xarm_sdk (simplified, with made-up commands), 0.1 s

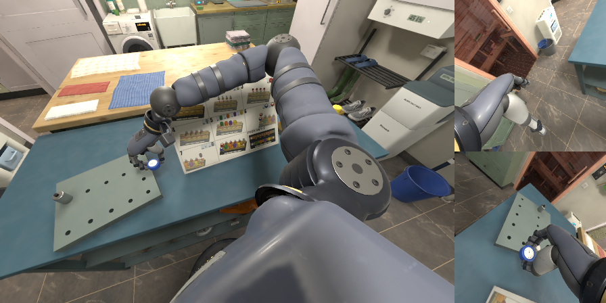R 467 -75 109, 1 0 -100, 41 91 0, 31, tips 15 24 124, 24 69 125, 6 69 125, -9 40 58, -21 40 53. L 297 558 239, 0 0 -100, -88 -48 0, 96, tips 15 12 123, 21 -106 124, 4 -106 125, -12 -107 122, -28 -104 102. Base. Head -45 52. Camera 103 -53 525, 43 -43 -79, -71 -70 0
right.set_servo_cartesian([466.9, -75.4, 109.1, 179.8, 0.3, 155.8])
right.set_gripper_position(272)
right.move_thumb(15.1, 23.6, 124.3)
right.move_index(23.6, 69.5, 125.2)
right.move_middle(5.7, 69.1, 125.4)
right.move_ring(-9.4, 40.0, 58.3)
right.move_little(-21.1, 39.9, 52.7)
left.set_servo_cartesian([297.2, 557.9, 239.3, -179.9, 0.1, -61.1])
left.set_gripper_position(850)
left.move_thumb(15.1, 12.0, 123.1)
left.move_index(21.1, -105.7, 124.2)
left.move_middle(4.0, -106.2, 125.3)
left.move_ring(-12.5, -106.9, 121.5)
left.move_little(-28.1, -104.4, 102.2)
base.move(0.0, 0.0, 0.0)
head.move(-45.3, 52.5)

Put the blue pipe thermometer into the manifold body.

right.set_servo_cartesian([439.0, -121.4, 126.6, 180.1, -0.4, 154.2])
right.set_gripper_position(137)
right.move_thumb(17.0, 44.4, 118.4)
right.move_index(22.5, 60.0, 122.7)
right.move_middle(6.1, 58.3, 121.4)
right.move_ring(-9.9, 40.5, 57.7)
right.move_little(-21.1, 40.7, 51.7)
left.set_servo_cartesian([297.1, 557.9, 238.9, -179.9, 0.1, -61.1])
